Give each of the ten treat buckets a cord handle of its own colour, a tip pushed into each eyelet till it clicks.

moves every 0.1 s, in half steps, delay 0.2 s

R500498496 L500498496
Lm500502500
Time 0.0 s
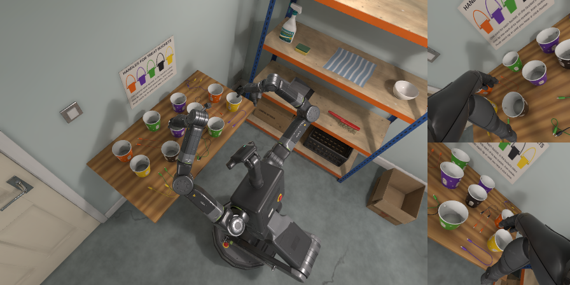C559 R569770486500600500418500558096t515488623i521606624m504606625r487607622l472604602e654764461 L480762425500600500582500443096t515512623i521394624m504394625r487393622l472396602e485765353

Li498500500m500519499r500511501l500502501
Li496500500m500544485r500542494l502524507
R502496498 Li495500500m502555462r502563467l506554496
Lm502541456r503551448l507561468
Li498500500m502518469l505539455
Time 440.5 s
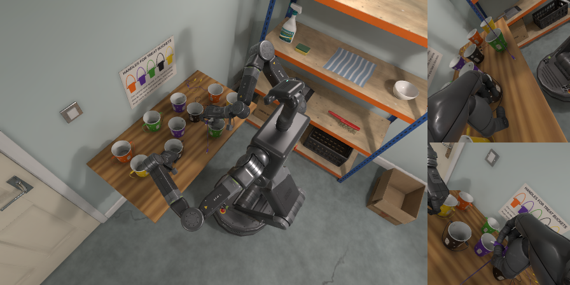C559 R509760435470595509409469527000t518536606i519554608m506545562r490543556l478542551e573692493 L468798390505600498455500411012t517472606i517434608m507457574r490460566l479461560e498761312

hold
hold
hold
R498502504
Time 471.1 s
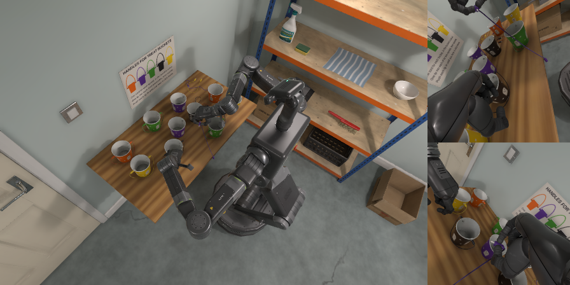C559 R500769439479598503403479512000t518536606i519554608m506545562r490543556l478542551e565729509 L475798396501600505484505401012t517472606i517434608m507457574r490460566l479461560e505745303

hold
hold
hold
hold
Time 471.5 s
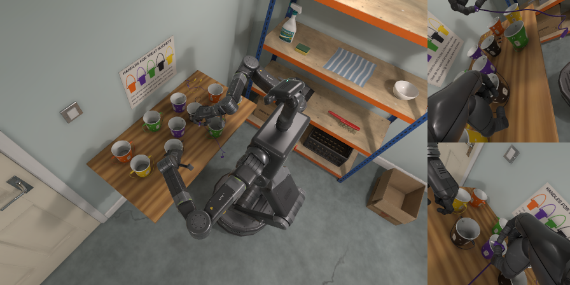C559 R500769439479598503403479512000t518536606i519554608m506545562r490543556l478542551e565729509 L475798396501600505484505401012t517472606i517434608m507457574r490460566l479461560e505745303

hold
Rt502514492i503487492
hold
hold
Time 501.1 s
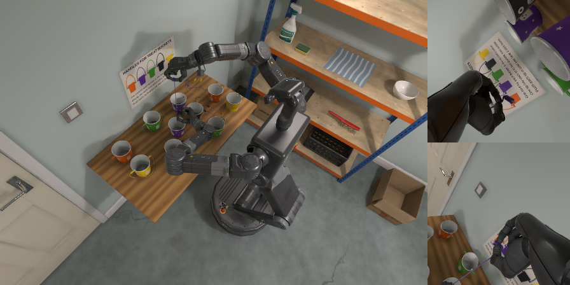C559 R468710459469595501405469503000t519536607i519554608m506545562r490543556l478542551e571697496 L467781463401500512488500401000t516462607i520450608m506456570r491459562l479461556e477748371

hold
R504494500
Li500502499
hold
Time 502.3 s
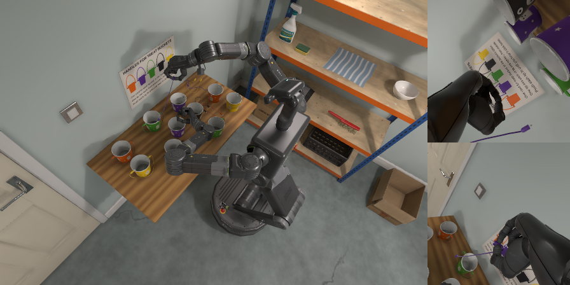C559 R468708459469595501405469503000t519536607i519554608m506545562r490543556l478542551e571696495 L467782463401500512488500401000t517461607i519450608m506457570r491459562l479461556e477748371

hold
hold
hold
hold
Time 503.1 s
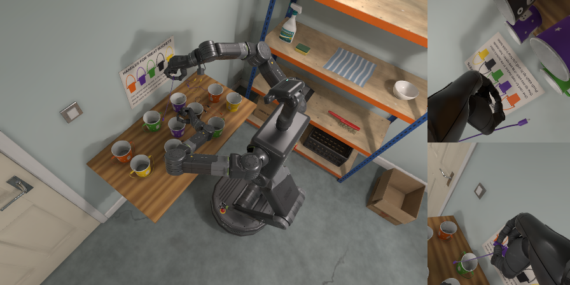C559 R468708459469595501405469503000t518536607i519554608m506545562r490543556l478542551e571696495 L467782463401500512488500401000t517461607i519450608m506457570r491459562l479461556e477748371

hold
hold
hold
hold
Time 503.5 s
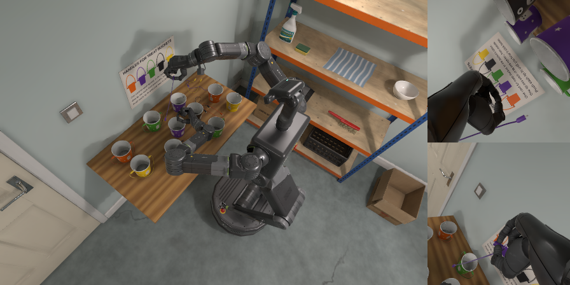C559 R468708459469595501405469503000t518536607i519554608m506545562r490543556l478542551e571696495 L467782463401500512488500401000t517461607i519450608m506457570r491459562l479461556e477748371

hold
hold
hold
hold
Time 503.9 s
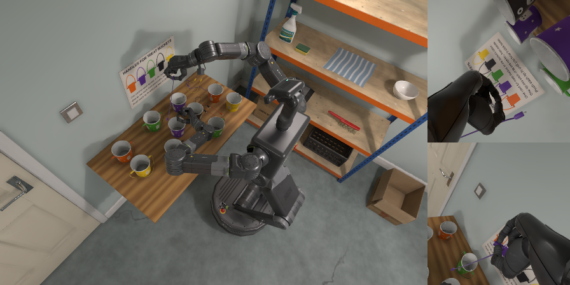C559 R468708459469595501405469503000t518536607i519554608m506545562r490543556l478542551e571696495 L467782463401500512488500401000t517461607i519450608m506457570r491459562l479461556e477748371

hold
hold
hold
hold
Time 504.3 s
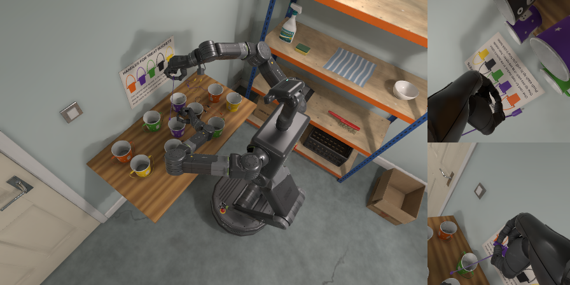C559 R468708459469595501405469503000t518536607i519554608m506545562r490543556l478542551e571696495 L467782463401500512488500401000t517461607i519450608m506457570r491459562l479461556e477748371

hold
hold
L508498500
L514498500t501500499i500499500
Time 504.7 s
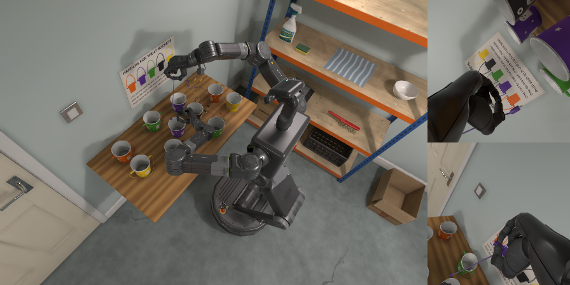C559 R468708459469595501405469503000t518536607i519554608m506545562r490543556l478542551e571696495 L467782463401500512488500401000t517461607i519450608m506457570r491459562l479461556e477748371

L522500500t501505500i499492500m500500502r499500502l500500502
L526500498t501509499i498486500r500501503
L528500498t500511501i498486500m500500502r500501503
L528500498m500500502l500500502
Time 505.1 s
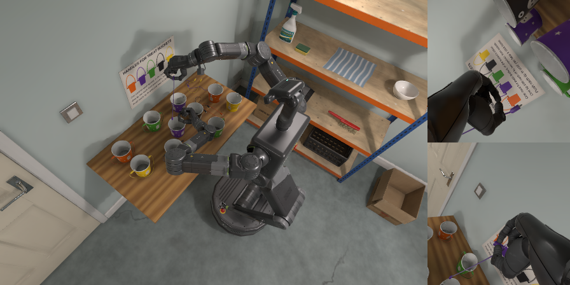C559 R468708459469595501405469503000t518536607i519554608m506545562r490543556l478542551e571696495 L469782463401500512488500401000t517463606i519445607m507457571r490459563l479461557e477749372

L530502497t500504500
L528502498
L524500498
L518498498
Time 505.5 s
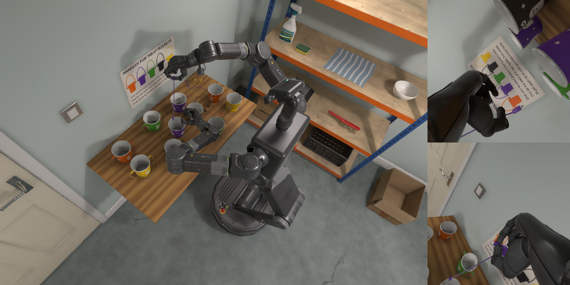C559 R468708459469595501405469503000t518536607i519554608m506545562r490543556l478542551e571696495 L474783462401500512488500401013t517473607i517434608m507457574r490460566l478461560e477751374

L512498500
hold
hold
hold
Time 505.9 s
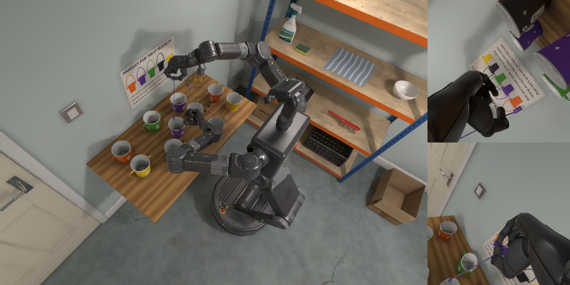C559 R468708459469595501405469503000t518536607i519554608m506545562r490543556l478542551e571696495 L477783462401500512488500401013t517473606i517434608m507457574r490460566l478461560e477752375

hold
hold
hold
hold
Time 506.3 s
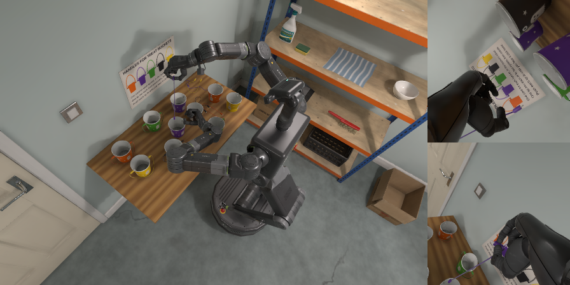C559 R468708459469595501405469503000t518536607i519554608m506545562r490543556l478542551e571696495 L477783462401500512488500401013t517473606i517434608m507457574r490460566l478461560e477752375

hold
hold
hold
hold
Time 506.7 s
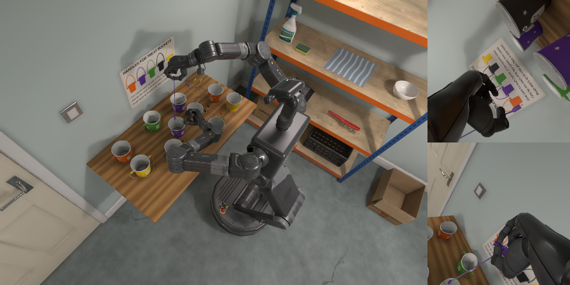C559 R468708459469595501405469503000t518536607i519554608m506545562r490543556l478542551e571696495 L477783462401500512488500401013t517473606i517434608m507457574r490460566l478461560e477752375

hold
hold
hold
hold
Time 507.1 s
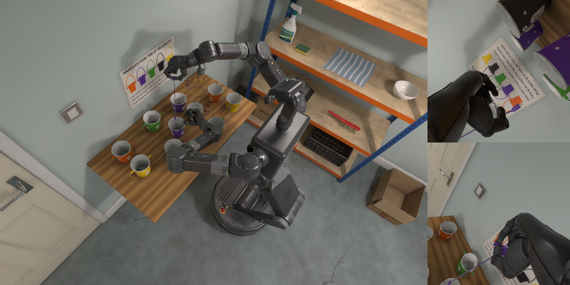C559 R468708459469595501405469503000t518536607i519554608m506545562r490543556l478542551e571696495 L477783462401500512488500401013t517473606i517434608m507457574r490460566l478461560e477752375

hold
hold
hold
hold
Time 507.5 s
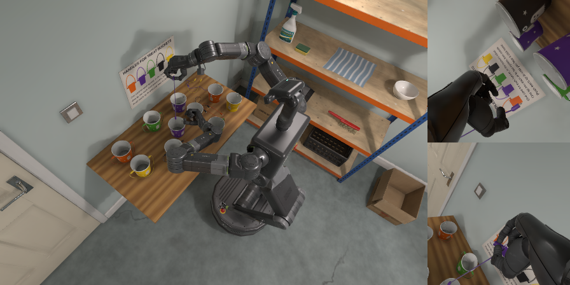C559 R468708459469595501405469503000t518536607i519554608m506545562r490543556l478542551e571696495 L477783462401500512488500401013t517473606i517434608m507457574r490460566l478461560e477752375

hold
hold
hold
hold
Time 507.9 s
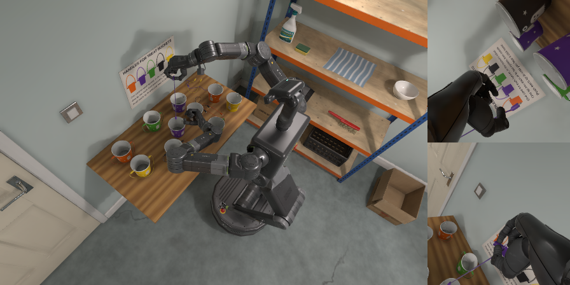C559 R468708459469595501405469503000t518536607i519554608m506545562r490543556l478542551e571696495 L477783462401500512488500401013t517473606i517434608m507457574r490460566l478461560e477752375

hold
hold
hold
hold
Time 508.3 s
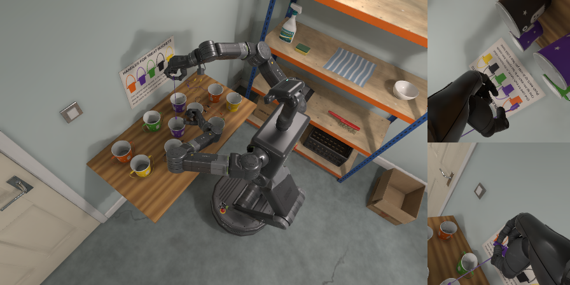C559 R468708459469595501405469503000t518536607i519554608m506545562r490543556l478542551e571696495 L477783462401500512488500401013t517473606i517434608m507457574r490460566l478461560e477752375

hold
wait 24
L498500500500500498500
L492500498500500494500e498490492
L482502498500500490500
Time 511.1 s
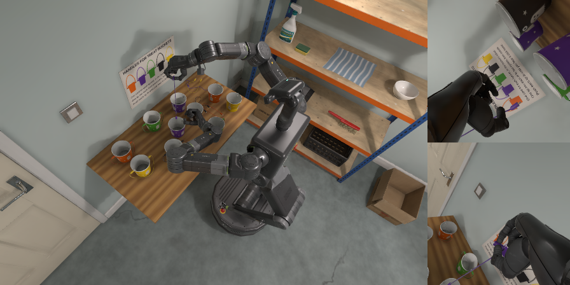C559 R468708459469595501405469503000t518536607i519554608m506545562r490543556l478542551e571696495 L477783462401500512488500401013t517473606i517434608m507457574r490460566l478461560e477752375

L478502498498500486500
L476504496498500486500
L478502498500500488500
L480502500500500492500
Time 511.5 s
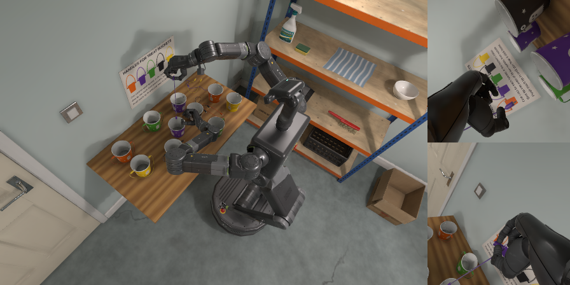C559 R468708459469595501405469503000t518536607i519554608m506545562r490543556l478542551e571696495 L473784461401509512488500401013t517473606i517434608m507457574r490460566l478461560e477750372

L482500502
L484500502
L486500502
L486500502
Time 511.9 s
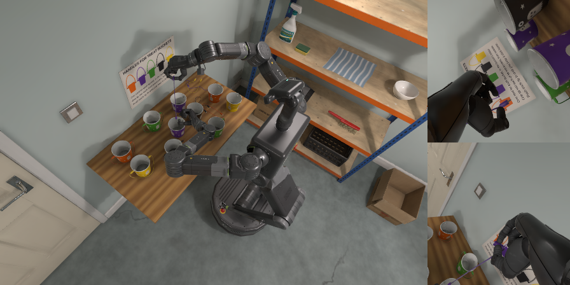C559 R468708459469595501405469503000t518536607i519554608m506545562r490543556l478542551e571696495 L469785461401512512488500401013t517473606i517434608m507457574r490460566l478461560e477749369

L488500502
L490498502
L494498502
hold
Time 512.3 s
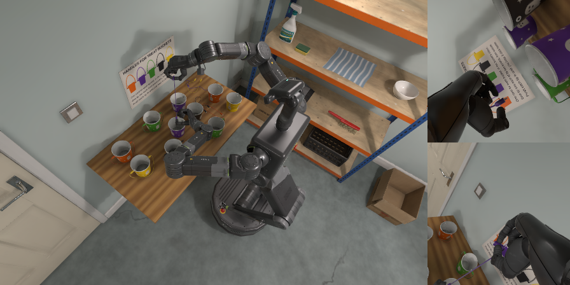C559 R468708459469595501405469503000t518536607i519554608m506545562r490543556l478542551e571696495 L466786462401512512488500401013t517473606i517434608m507457574r490460566l478461560e476749368

L500498500
hold
hold
hold
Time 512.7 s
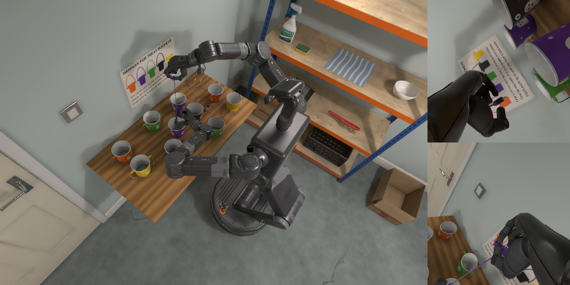C559 R468708459469595501405469503000t518536607i519554608m506545562r490543556l478542551e571696495 L465786462401512512488500401013t517473606i517434608m507457574r490460566l478461560e476749367

hold
hold
hold
hold
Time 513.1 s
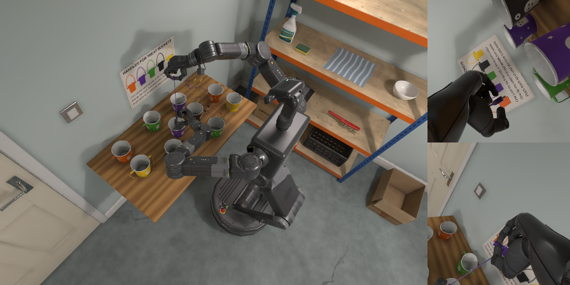C559 R468708459469595501405469503000t518536607i519554608m506545562r490543556l478542551e571696495 L465786462401512512488500401013t517473606i517434608m507457574r490460566l478461560e476749367

hold
hold
hold
Lt500496500i500504500
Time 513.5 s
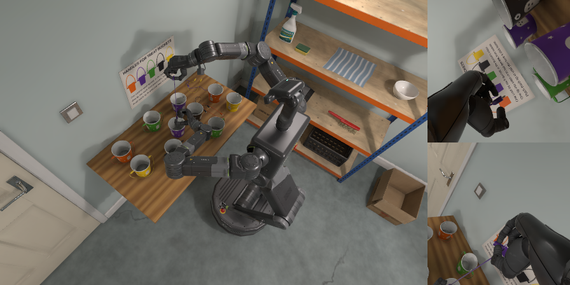C559 R468708459469595501405469503000t518536607i519554608m506545562r490543556l478542551e571696495 L465786462401512512488500401013t517473606i517434608m507457574r490460566l478461560e476749367

Lt500497499i500503499l500500499
L504498502t500499500i500501500l501500500
Li500501500
Lt500496499i501505498m500500498r500500498l500500499
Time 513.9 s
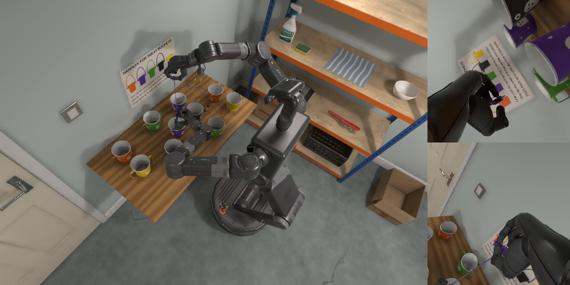C559 R468708459469595501405469503000t518536607i519554608m506545562r490543556l478542551e571696495 L465786462401512512488500401009t518470606i518436607m507457574r490460566l478461559e476749367

Lt500498500i500502500m500500501r500500501l500501500
Lt500497499i500503499m499500500r499500500l500500499
Lt500501501i500498501m500500501r500500501l500500501
Li500499501
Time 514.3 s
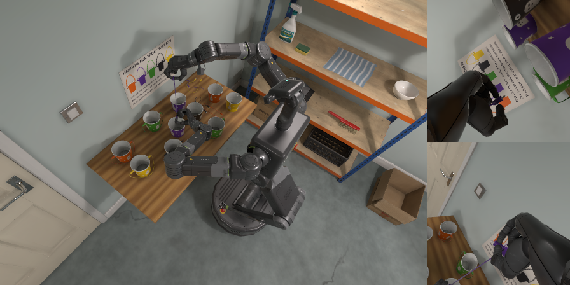C559 R468708459469595501405469503000t518536607i519554608m506545562r490543556l478542551e571696495 L465786462401512512488500401006t518468605i518439607m507457573r490460565l479461559e476749368

L504496502t500501501m500500501
L504496504
hold
hold
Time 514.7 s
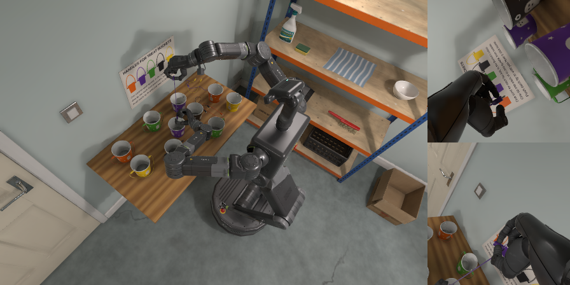C559 R468708459469595501405469503000t518536607i519554608m506545562r490543556l478542551e571696495 L465786462401512512488500401007t517469606i518438608m506457574r490460566l478461560e476749368

hold
L506496500
L508496500e498492502
hold
hold
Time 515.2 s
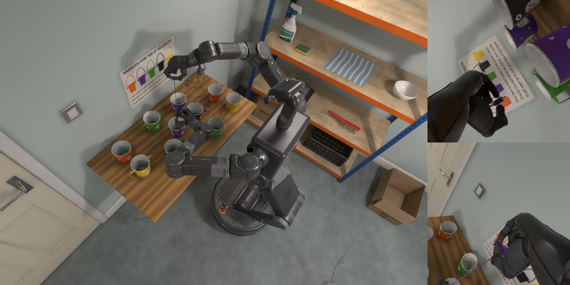C559 R468708459469595501405469503000t518536607i519554608m506545562r490543556l478542551e571696495 L465785462401512512488500401007t517469606i518438608m506457574r490460566l479461560e476749368

hold
hold
hold
hold
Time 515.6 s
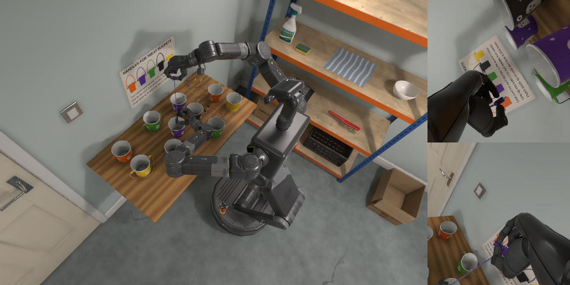C559 R468708459469595501405469503000t518536607i519554608m506545562r490543556l478542551e571697495 L465785462401512512488500401007t517469606i518438608m506457574r490460566l479461560e476748369

hold
hold
hold
hold
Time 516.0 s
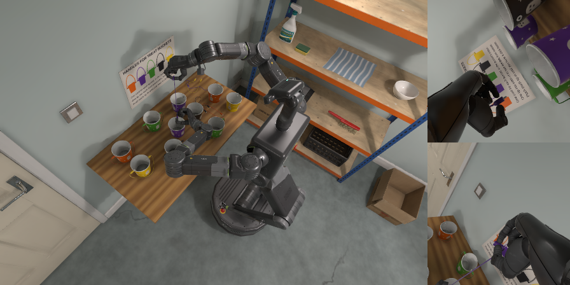C559 R468708459469595501405469503000t518536606i519554608m506545562r490543556l478542551e571697495 L465785462401512512488500401007t517469606i518438608m506457574r490460566l479461560e476748369

hold
hold
hold
hold
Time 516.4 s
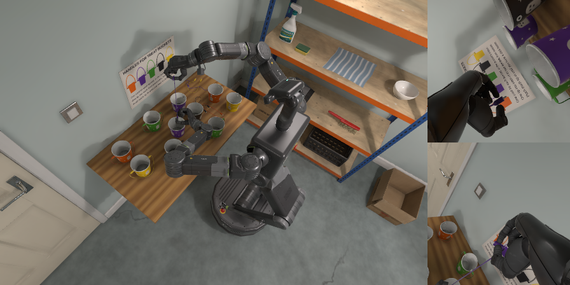C559 R468708459469595501405469503000t518536606i519554608m506545562r490543556l478542551e571697495 L465785462401512512488500401007t517469606i518438608m506457574r490460566l479461560e476748369

hold
hold
hold
hold
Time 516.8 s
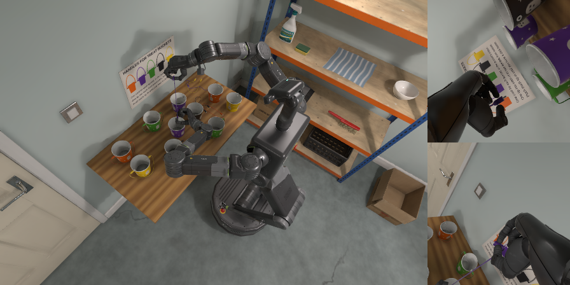C559 R468708459469595501405469503000t518536606i519554608m506545562r490543556l478542551e571697495 L465785462401512512488500401007t517469606i518438608m506457574r490460566l479461560e476748369

Lt500497500i500503500
Lt500495500i500505500
Li500505500
Li501505500
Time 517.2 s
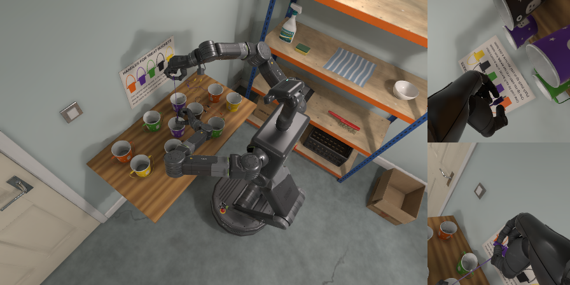C559 R468708459469595501405469503000t518536606i519554608m506545562r490543556l478542551e571697495 L465785462401512512488500401006t517468606i518438608m506457574r490460566l479461560e476748369

Li501505500
Lt500499500i501505500
Lt500498500i500505499
Lt500497500i500505499
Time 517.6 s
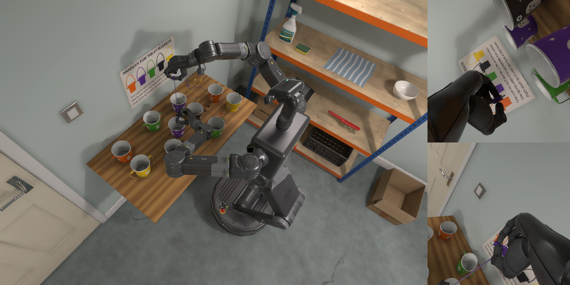C559 R468708459469595501405469503000t518536606i519554608m506545562r490543556l478542551e571697495 L465785462401512512488500401000t517464606i519444608m506457574r490460566l479461560e476748369

Lt500496500i500505499
Lt500500499i500501500
Lt501497498i501503498m500500499r500500499l500500499
Lt501494496i501505496m500500497r500500497l501500497
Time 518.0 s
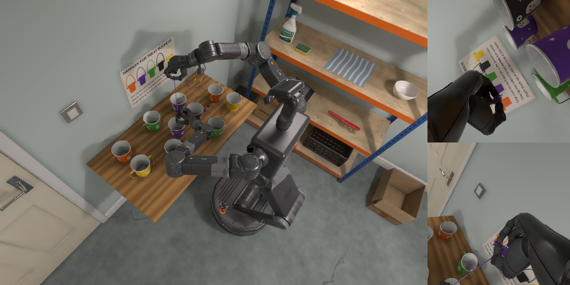C559 R468708459469595501405469503000t518536606i519554608m506545562r490543556l478542551e571697495 L465785462401512512488500401000t517462607i519449608m506457574r490460566l479461560e476748369

Lt501496497i501504497m500500497
Lt500497498m500500497r500500497l501499497
Lt500496498m500500497r500500497l501500497
Lt500496498m500500497
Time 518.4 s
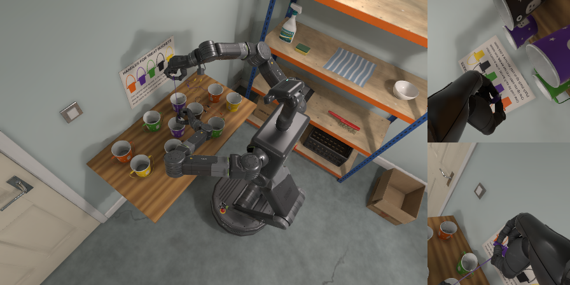C559 R468708459469595501405469503000t518536606i519554608m506545562r490543556l478542551e571697495 L465785462401512512488500401000t518461606i520451607m506457572r490460563l479461557e476748369

Lm500500497r500500497l500500498
Lm500500497r500500497l500500498
Lm500500497
Lt500495498i500504498m500500497r499499498l500499498
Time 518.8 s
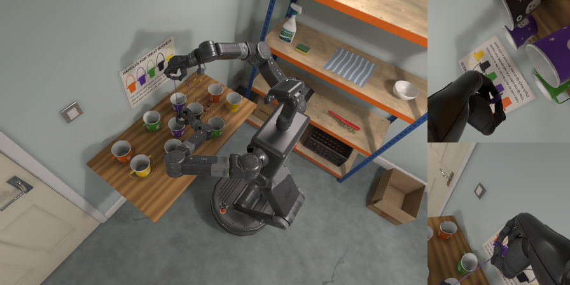C559 R468708459469595501405469503000t518536606i519554608m506545562r490543556l478542551e571697495 L465785462401512512488500401000t518461606i520450607m506457568r491460560l479461555e476748369

Lt501494497i501505497m500499498
Lm500499498
Lt501493496i501506496r500499499l500499499
Lt501492496i500506496m500499499
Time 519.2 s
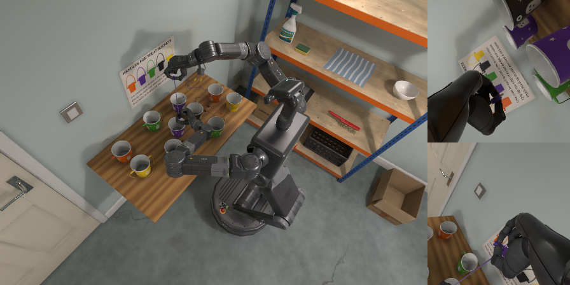C559 R468708459469595501405469503000t518536606i519554608m506545562r490543556l478542551e571697495 L465785462401512512488500401000t517461606i520450607m506456564r490460558l479459552e476748369

Lt501491496i499507496r500499499l500499499
Lr500498499
Lr500499500
Lt501496497i499502497m500501503r500500502l500501501
